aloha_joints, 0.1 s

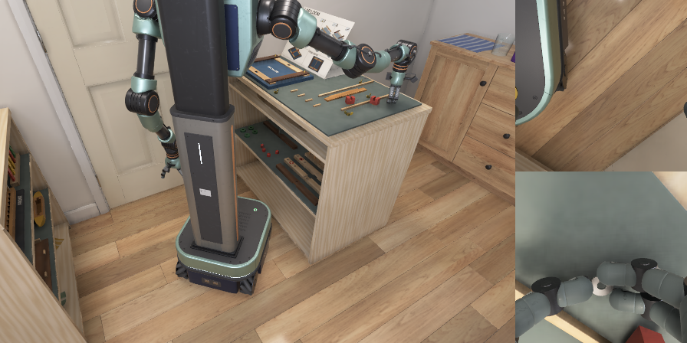R joints 29 53 47 44 -91 147, 445 -683 819, 0 0 -100, -100 0 0, 7, tips 0 -14 129, 12 6 129, -12 13 131. L joints -32 4 66 0 -35 -89, 80 285 429, 0 6 -100, 3 100 6, 126, tips 0 75 145, 12 -74 147, -12 -74 147. Torso joints 678. Base. Camera -1018 -440 1480, 76 20 -62, 26 -97 0
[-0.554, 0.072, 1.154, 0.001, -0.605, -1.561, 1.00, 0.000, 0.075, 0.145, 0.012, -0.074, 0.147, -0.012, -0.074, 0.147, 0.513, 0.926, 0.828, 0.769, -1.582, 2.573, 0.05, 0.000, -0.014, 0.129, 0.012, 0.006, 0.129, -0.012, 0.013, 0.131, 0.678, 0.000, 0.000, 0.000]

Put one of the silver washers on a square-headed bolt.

[-0.554, 0.071, 1.154, 0.001, -0.604, -1.560, 1.00, 0.000, 0.075, 0.145, 0.012, -0.074, 0.147, -0.012, -0.074, 0.147, 0.514, 0.938, 0.852, 0.778, -1.605, 2.583, 0.00, 0.000, -0.010, 0.127, 0.012, 0.005, 0.129, -0.012, 0.008, 0.128, 0.678, 0.000, 0.000, 0.000]
